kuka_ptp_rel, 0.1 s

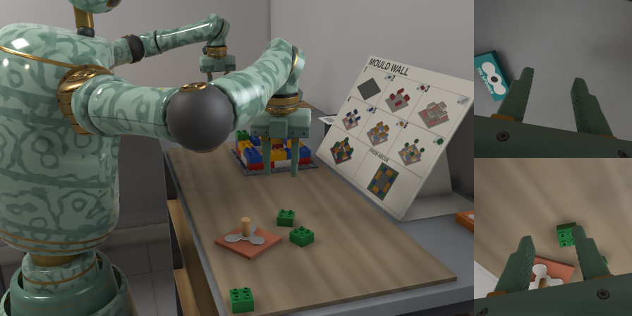R joints 119 73 -95 120 137 -117 29, 451 -337 108, 0 0 -100, 84 -54 -1, 41. L joints 105 59 -77 91 135 -127 -21, 560 366 115, 0 -1 -100, 99 -14 1, 41. Torso joints 185. Base. Camera 63 -1149 459, 32 88 -34, 93 -35 -3

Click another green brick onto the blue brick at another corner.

R: PTP_REL {A1 -1.72, A2 2.25, A3 0.17, A4 -0.25, A5 -2.28, A6 1.81, A7 -2.90}
L: PTP_REL {A1 0.02, A2 0.03, A3 0.00, A4 0.05, A5 0.02, A6 -0.01, A7 0.03}
